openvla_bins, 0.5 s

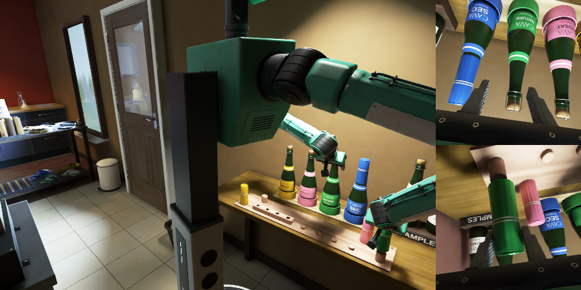R 605 296 873, 52 44 74, -75 -19 64, 42. L 518 92 1079, 53 44 72, -74 -19 65, 61. Base. Camera 700, -2 -95 -30

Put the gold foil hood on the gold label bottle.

98 57 173 129 128 127 95 45 148 167 128 128 128 140 128 128 128
